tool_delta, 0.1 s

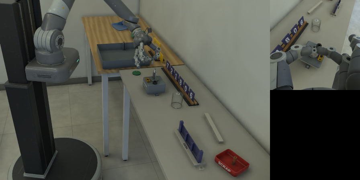R 129 642 1423, 48 59 -65, -79 -3 -61, 8, tips 0 -19 157, 30 96 176, 0 13 160, -30 94 176. Base. Camera 829, 2 51 86, 100 -4 0

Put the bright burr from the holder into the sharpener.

R515509530483500511492t500505498i500500500m500491496r500500500 B500500500
